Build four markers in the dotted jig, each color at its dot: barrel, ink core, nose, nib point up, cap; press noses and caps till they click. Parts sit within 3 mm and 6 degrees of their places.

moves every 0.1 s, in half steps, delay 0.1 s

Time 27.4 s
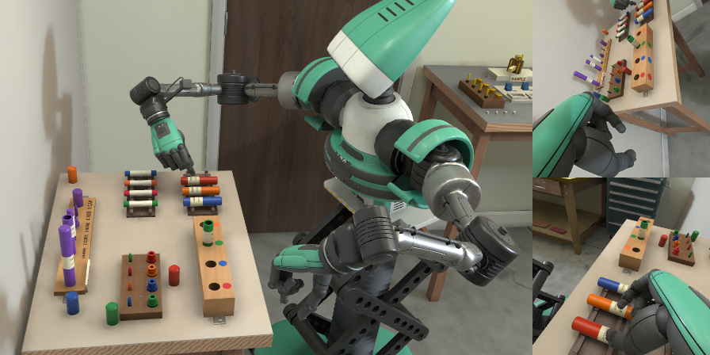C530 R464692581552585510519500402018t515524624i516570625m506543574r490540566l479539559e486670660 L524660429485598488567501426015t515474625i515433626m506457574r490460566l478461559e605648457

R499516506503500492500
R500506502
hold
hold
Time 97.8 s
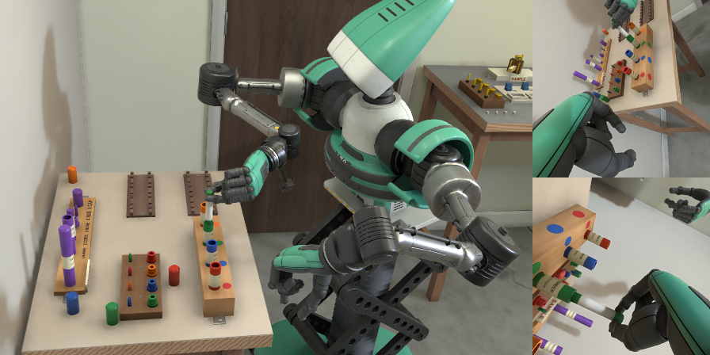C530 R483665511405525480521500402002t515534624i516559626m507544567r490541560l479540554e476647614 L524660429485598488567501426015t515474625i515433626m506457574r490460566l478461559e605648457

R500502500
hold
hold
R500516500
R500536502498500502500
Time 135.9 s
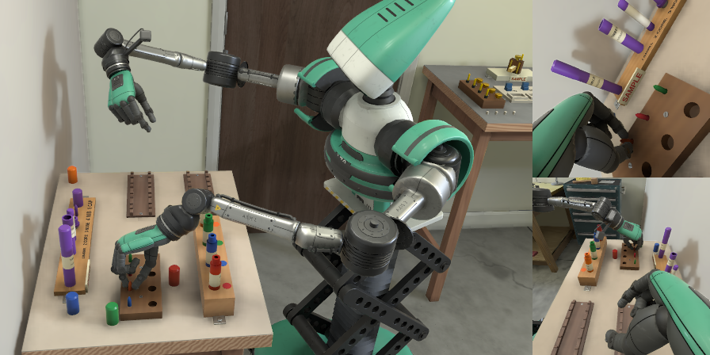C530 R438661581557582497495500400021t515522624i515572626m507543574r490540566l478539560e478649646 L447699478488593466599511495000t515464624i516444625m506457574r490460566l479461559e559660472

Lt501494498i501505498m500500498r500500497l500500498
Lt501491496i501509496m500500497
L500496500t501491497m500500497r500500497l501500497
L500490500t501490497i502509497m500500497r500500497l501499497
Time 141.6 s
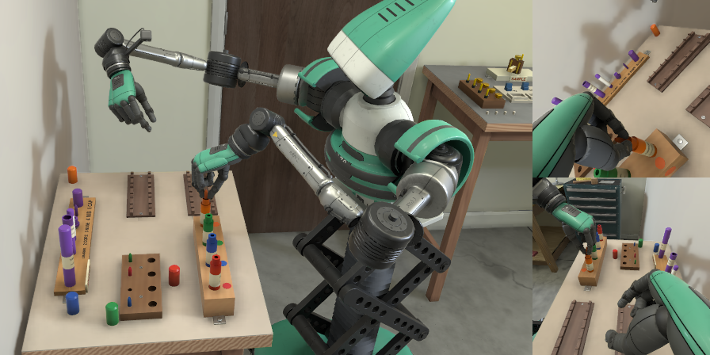C530 R438661581557582497495500400021t515522624i515572626m507543574r490540566l478539560e478649646 L479675527492600494600508498000t515461624i516445625m507455565r490458557l478459552e563653469

Lm500500498
L500506500
L500500500t501494498i501507498
L500498500t500498499i500502499m500500501
L500498500t500501500i500499500
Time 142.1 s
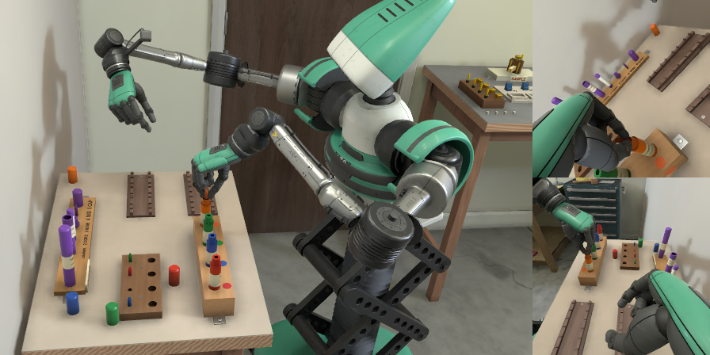C530 R438661581557582497495500400021t515522624i515572626m507543574r490540566l478539560e478649646 L479675527493600494600507498000t515461623i517445625m507455563r489457556l478458551e563653469

L500496500t500501500i500498500
L500492500t500502500i500498500
L500480500t500502500i499498500
L498466498t500502500i499498500
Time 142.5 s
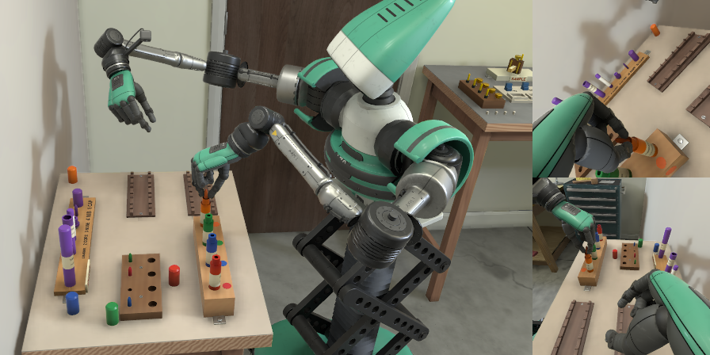C530 R438661580557582497495500400021t515522624i515572626m507543574r490540566l478539560e478649646 L479673527493600495600507497000t515464624i516443625m507455564r489457556l478458551e562652469

L489456493498500500500t500504500i499495500m500500502r501502503l501502503
L476456485494500501500t500504500m500503505r500501503l500501503
L454470469490500503500t500504501i499496501m500501504r500502507l501502505e485476512
L434490453488500503500r500501505l500501504e483484514
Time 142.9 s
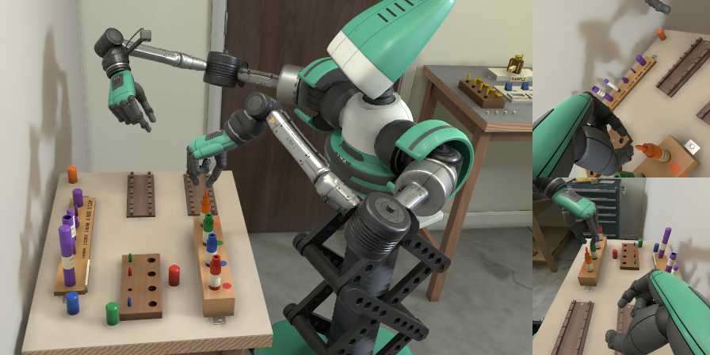C530 R438661581557582497495500400021t515522624i515572626m507543574r490540566l478539560e478649646 L476666525492599492600507497005t515468624i516439625m507457567r490458559l478460554e560649470

L421512444486500504500i500499500m499500502r500500504l500500502e480496516
L417528441484500504500r500500502l500500502e476504519
L417544441484500504500m500500502r500500502
L421554444484498504500m500500502l501501503
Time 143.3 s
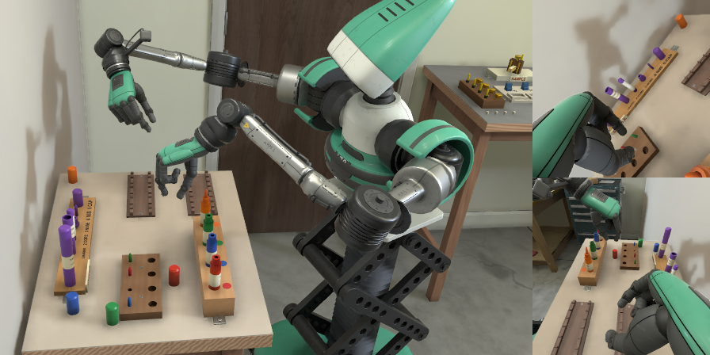C530 R438661580557582497495500400021t515522624i515572626m507543574r490540566l478539560e478649646 L458669512491598481600509496008t515469625i516437625m506457570r490459565l478460558e555648474

L428568450484498504500m500500502l500500501
L435576455484500504500m500500502l500500501
L450578465486500504500m500500502r500500501
L467574477489500505500m500500502
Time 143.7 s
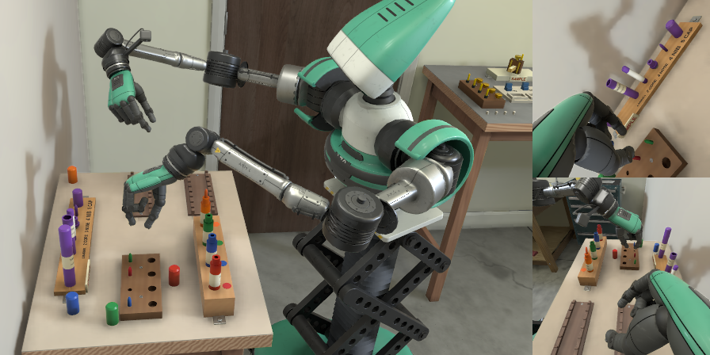C530 R438661581557582497495500400021t515522624i515572626m507543574r490540566l478539560e478649646 L446682502490596472600509496008t515469625i515437625m506457572r490459565l478461559e551651478

L483562490490500505500e496520504
L493546495492500503500
L498524498
hold
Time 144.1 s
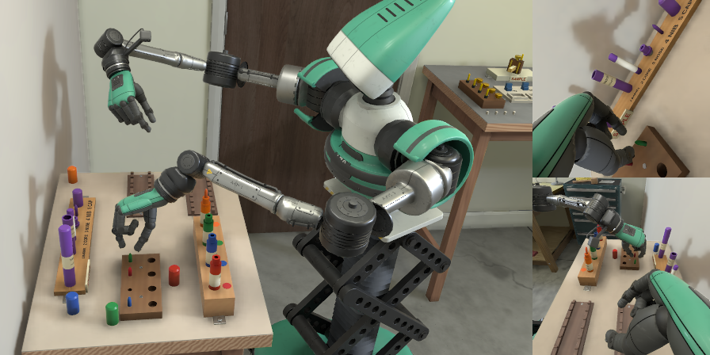C530 R438661580557582497495500400021t515522624i515572626m507543574r490540566l478539560e478649646 L442693500489594466599510496008t515469625i515437625m506457574r490459566l478461559e549656480

hold
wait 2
L502514500
L502528500t500497500i500502500
L502532500t500497499
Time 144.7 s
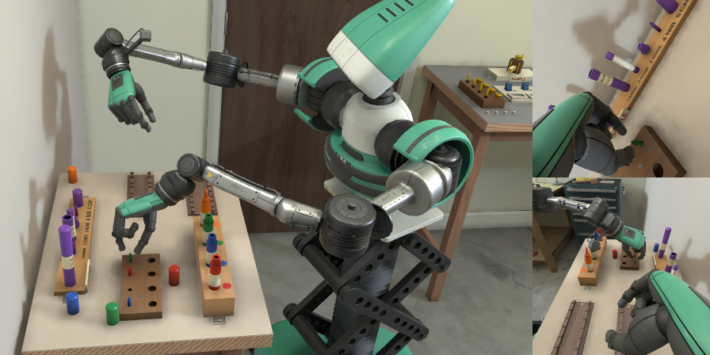C530 R438661581557582497495500400021t515522624i515572626m507543574r490540566l478539560e478649646 L442696500489594466599511496007t515469625i516437625m506457574r490459566l478461559e549657480

L500520500t501492498i501506498m500499499r500500498l501500499
L500510500t500499500i500501500m500499501r500501500l501500500
Lt500497499i500502499m500499500r500500499
Lt500495499i500505499m500500498r500500498l500500498
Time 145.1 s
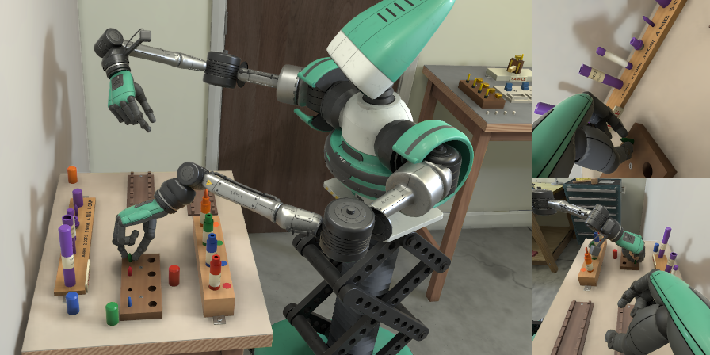C530 R438661581557582497495500400021t515522624i515572626m507543574r490540566l478539560e478649646 L442699500489593466599511496002t515465624i516440625m506456574r490460566l479461559e550659480

Lt500501501i500499501m500500501r500500501l500500501
Lt500499501i500500501r500500501l500500501
Lt500501500i500499500m500500501l500500501
Lt501493498i501507498m500500498r500500498l500500498
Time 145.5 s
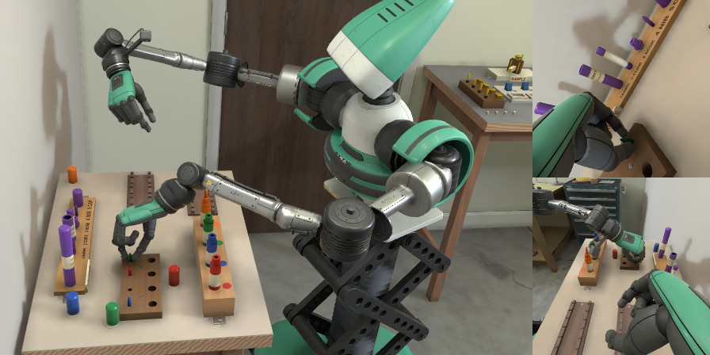C530 R438661580557582497495500400021t515522624i515572626m507543574r490540566l478539560e478649646 L442699500489593466599511496000t515463624i516441625m506456574r490460566l479461560e550659480

Lt501489497i502510497m500500497r500500497l501500497
Lt499502501i499497501m500500501r500500501l500500501
Lt500499500i499500500m500500501r500500501l500500501
Lt500494498i500505498m500500498r500499499l500500499
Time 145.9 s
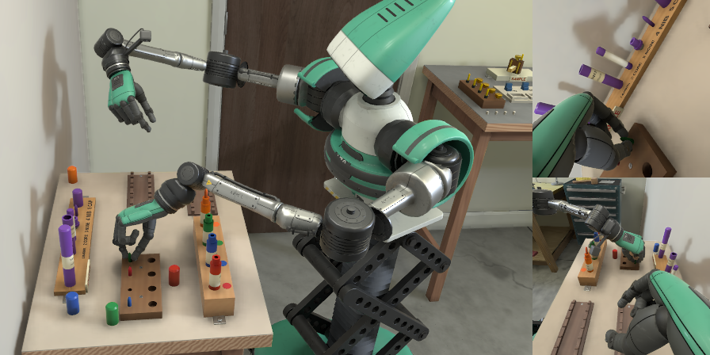C530 R438661581557582497495500400021t515522624i515572626m507543574r490540566l478539560e478649646 L442699500489593466599511496000t515462624i516441625m507456574r490460565l479461559e550659480

Lt501491497i501509497r500500497
L502496500m500500497r500500497l501499497
L502490500t501491497i501508497m500500497r500500497l501499498
L500478500m500500497r500500497l501499498
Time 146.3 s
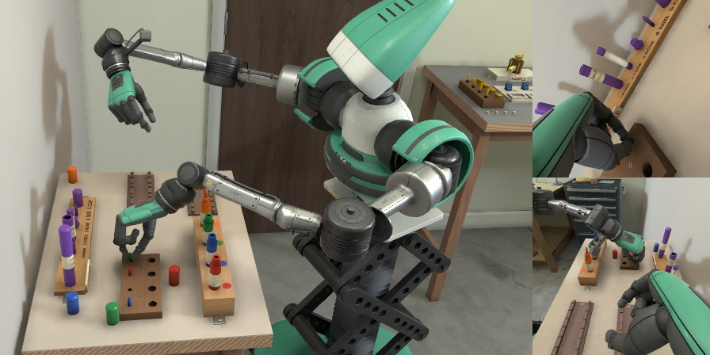C530 R438661580557582497495500400021t515522624i515572626m507543574r490540566l478539560e478649646 L442699500489593466599511496000t515461624i516443624m507456570r490460562l479460556e550659480

L500468500m500500497r500500497l500500498
L502458502m500500497r500500497l500500498
L508448503
L521436506m500500497r500499497l500499498
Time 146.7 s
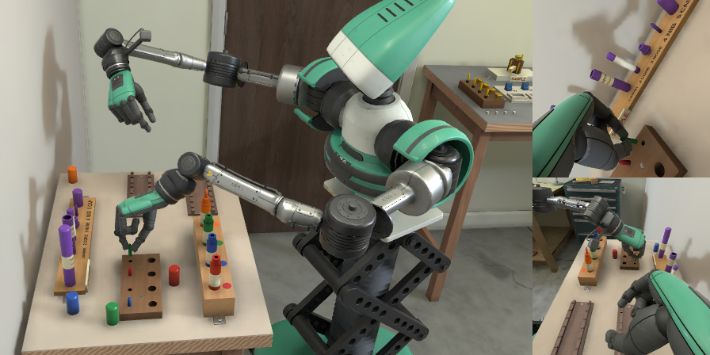C530 R438661581557582497495500400021t515522624i515572626m507543574r490540566l478539560e478649646 L443692500488593466599511496000t515461624i516444624m507456567r490460559l479460553e549657480

L535428508e516466482
L552426512e525464475
L566430517m500499498r499499499l500499499e531468472
L577440522e537476470
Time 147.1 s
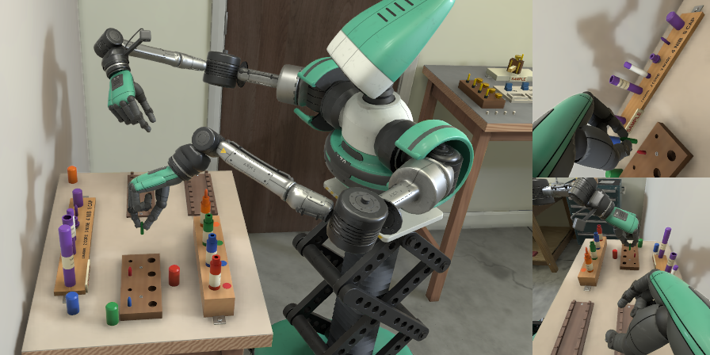C530 R438661581557582497495500400021t515522624i515572626m507543574r490540566l478539560e478649646 L453676503488593466599511496000t515461624i516444624m507456564r490458557l478459552e554649475

L585448523e539480470
L589460522e541484469
L591468522
L583478521
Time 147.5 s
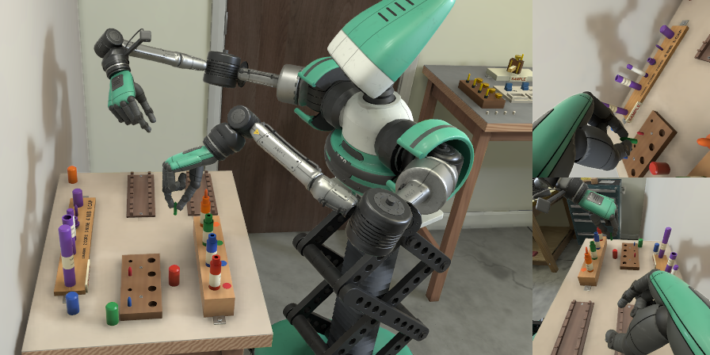C530 R438661580557582497495500400021t515522624i515572626m507543574r490540566l478539560e478649646 L470667508487593466599512496000t515461624i516444624m507455563r490458556l478458551e563646469

L573490520
L554504514
L535514510
L517514506
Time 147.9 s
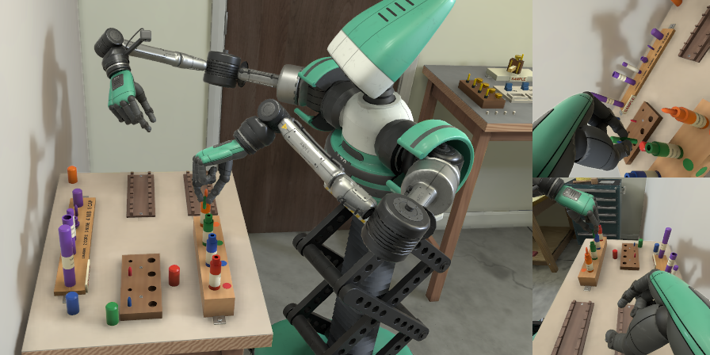C530 R438661581557582497495500400021t515522624i515572626m507543574r490540566l478539560e478649646 L481667511488593466599512496000t515461624i516444624m507455563r490458556l478458551e567646466

L506508501
hold
L500500500
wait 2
L502506500
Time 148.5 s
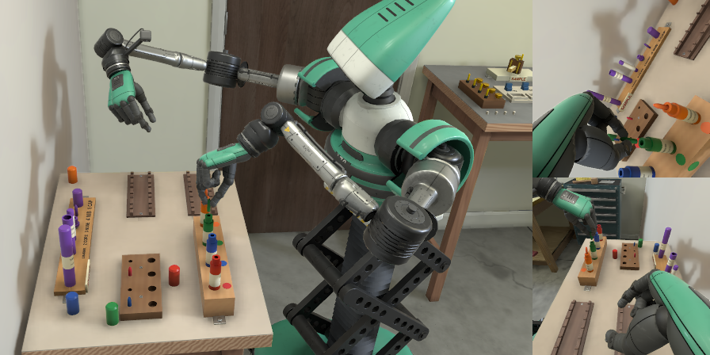C530 R438661581557582497495500400021t515522624i515572626m507543574r490540566l478539560e478649646 L482668511488593466599511496000t515461624i516444624m507455563r490458556l478458551e568647466

L502514502
L502520500
L500520500
hold
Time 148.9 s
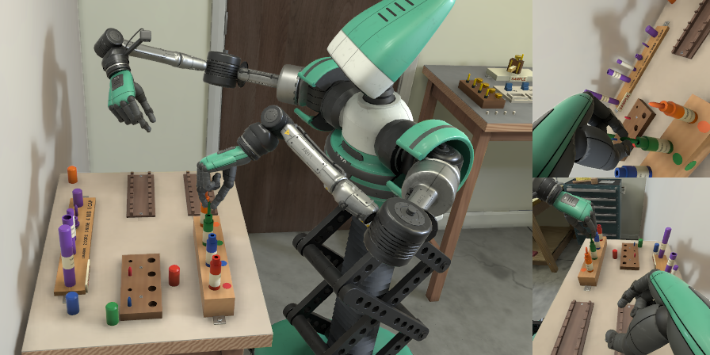C530 R438661581557582497495500400021t515522624i515572626m507543574r490540566l478539560e478649646 L482671511488593466599511496000t515461624i516444624m507455563r490458556l478458551e569648465

hold
hold
L502512500502500502500
L502520498
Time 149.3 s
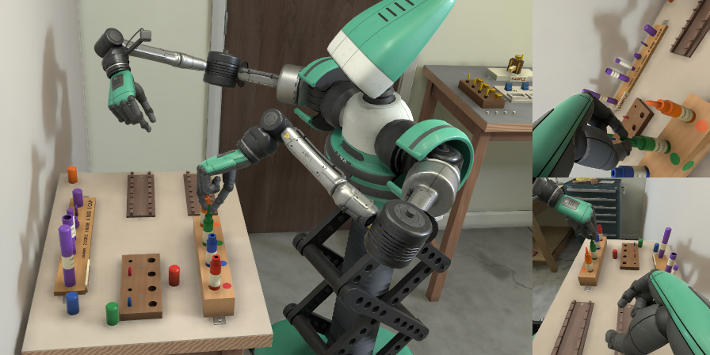C530 R438661581557582497495500400021t515522624i515572626m507543574r490540566l478539560e478649646 L482672511488593466599511496000t515461623i516444624m507455563r490458556l478458551e569648465

L502524498
L500524498t503491497r500499499e506504497
L500520500
hold
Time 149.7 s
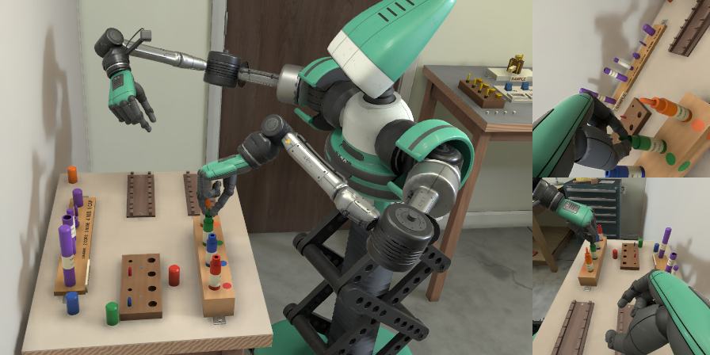C530 R438661581557582497495500400021t515522624i515572626m507543574r490540566l478539560e478648646 L482675511487594467599513496000t514460623i516443624m507455563r490458556l478458551e570649465

hold
hold
L500504496t504493498
L500498496t503495499i501507498
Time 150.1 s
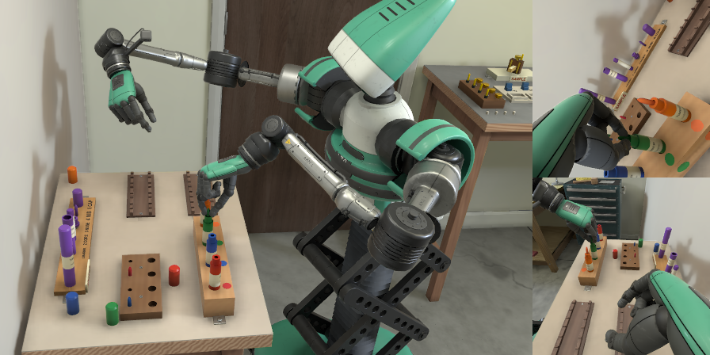C530 R438661581557582497495500400021t515522624i515572626m507543574r490540566l478539560e478649646 L483675511487593467599513496000t514459623i516442624m507455563r490457556l478458551e570649465

L500496498t501498499i501502499
Lt499500499i500499500
L500496500t499500499i500498500
L500492500t499501500i499498500
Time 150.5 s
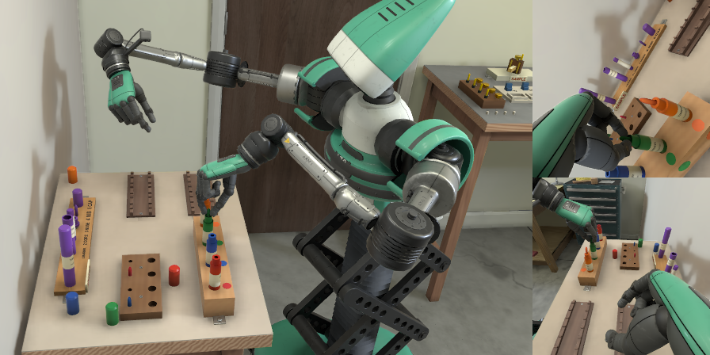C530 R438661580557582497495500400021t515522624i515572626m507543574r490540566l478539560e478649646 L482675511488594467599512496000t514461623i516441624m507455563r490457556l478458551e570649465

L500480500
L500466500t500502500i500498500
L499460508502500500500t500504500i500498500m500500502r500501502l500501501
L496460521506500499500t501506501i500498501m500502506r500502506l501502505
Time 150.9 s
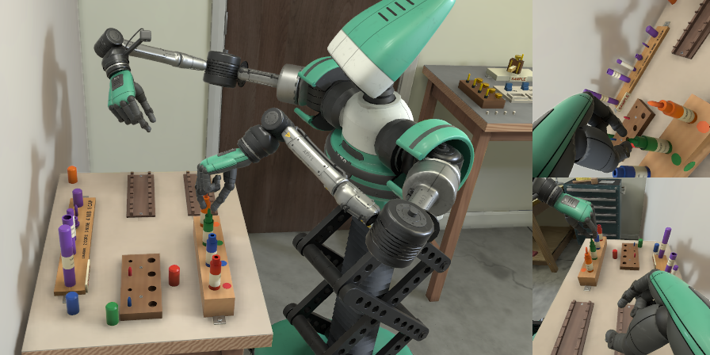C530 R438661580557582497495500400021t515522624i515572626m507543574r490540566l478539560e478648646 L482669511488594468599512496001t514463623i516439624m507455563r490458556l478458551e569647465

L492470541508500497500t501506501m500501504r500502506l500501503
L488476556510500497500m499501507r500502504l501502504
L487490562510500497500i499500500r500500504l501502503e459486527
L488500556508500499500m500500505r500500504
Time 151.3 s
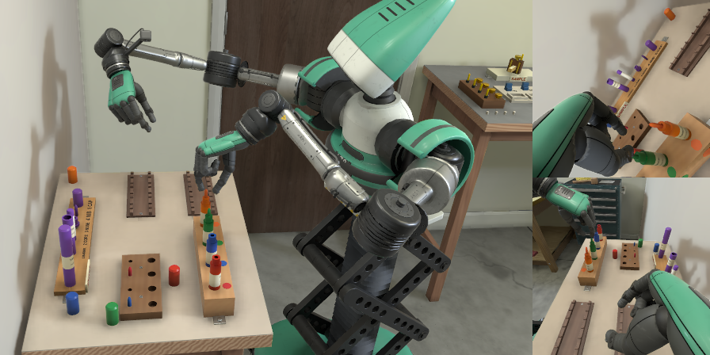C530 R438661580557582497495500400021t515522624i515572626m507543574r490540566l478539560e478648646 L481664520489596473599510497007t515468624i516437625m506457569r490460562l478460556e564645468

L492512539506500499500l500500502
L496516523506500499500t500501501m500500502r500500502
L499514510m500500502l500500501
Ll500500502
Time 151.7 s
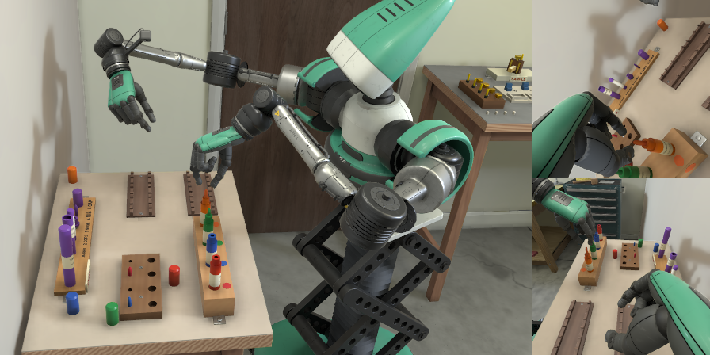C530 R438661581557582497495500400021t515522624i515572626m507543574r490540566l478539560e478649646 L479667527490597477600510497008t515469624i515437625m506457573r490460566l478461558e558645472

hold
hold
L502514500
L502526500t500497500i500503500
L502530498t501494499i501504499m500500499l501500499
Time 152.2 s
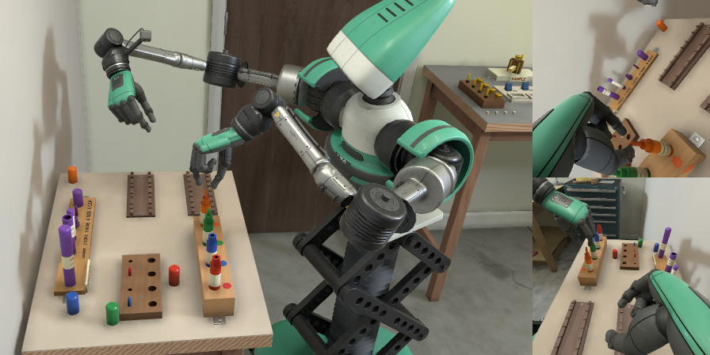C530 R438661581557582497495500400021t515522624i515572626m507543574r490540566l478539560e478649646 L479668528490597477599510497008t515470625i515437625m507457574r490460566l478461560e558645472

L500522498t500497500i500502500m499500500l501500500
L500510500i500501500
hold
hold
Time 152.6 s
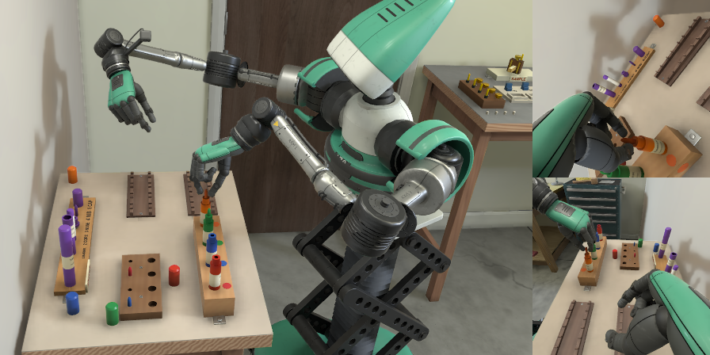C530 R438661580557582497495500400021t515522624i515572626m507543574r490540566l478539560e478649646 L479673527490597477599510497003t515466625i516440625m506457574r490460566l479461560e559648471

Lt500494499i500504500
hold
Lt500494500i500505500
Lt501500500i500502500
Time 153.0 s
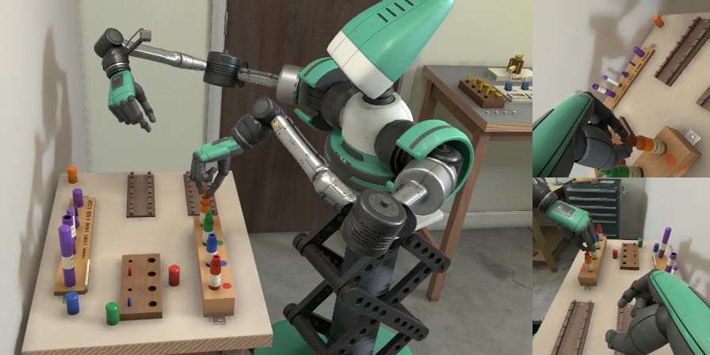C530 R438661580557582497495500400021t515522624i515572626m507543574r490540566l478539560e478649646 L479672527490597477599510497000t515462624i516442626m506457574r490460566l479461560e559648471

Lt501496498i501505498m501500499r500500499l500500499
Lt501492496i502509496m501500497r500500497l500500498
Lt501488496i502511496l501500497
Lm500500497r500500497
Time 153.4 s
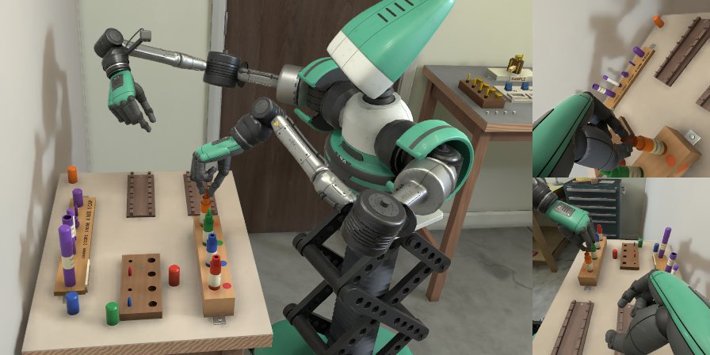C530 R438661580557582497495500400021t515522624i515572626m507543574r490540566l478539560e478649646 L479672527490597477599510497000t515462624i517445625m507456572r490460564l479461558e559648471

L500500502494500503500t501490497i501509497m500500497r500500497l501499497
L501500508480500504500t501494498i501506498m500500497r500500497
L503502510476500503500t500497499i500504499m500500497r500500497l500500498
L501510508486500502500m500500497r500499498l500499498
